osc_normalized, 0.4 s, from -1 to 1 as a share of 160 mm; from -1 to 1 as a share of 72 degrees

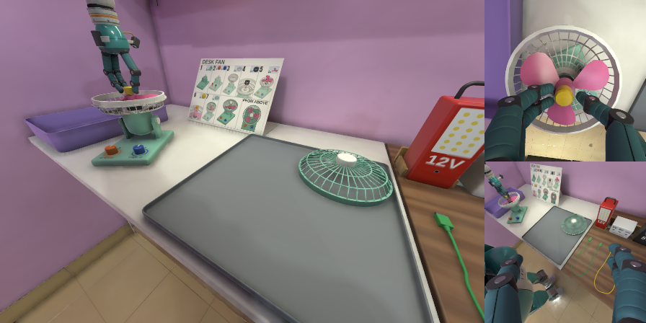R 307 -188 426, 39 63 -67, 79 -60 -11, 126, tips 0 -75 146, 12 74 147, -12 74 147. L 296 694 188, 1 0 -100, 38 -92 0, 33, tips 0 25 146, 12 -25 146, -12 -24 146. Base. Head 46 32. Camera 170 64 258, 59 61 -53, 72 -70 0

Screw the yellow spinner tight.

[0.000, 0.000, 0.000, 0.000, 0.000, 0.000, -1.00, 0.000, 0.000, 0.000, 0.000, 0.000, 0.000, 0.000, 0.000, 0.000, 0.004, 0.008, 0.003, -0.007, -0.005, 0.658, 0.47, 0.000, 0.000, 0.000, 0.000, 0.000, 0.000, 0.000, 0.000, 0.000, 0.000, 0.000, 0.000, 0.000, 0.000]
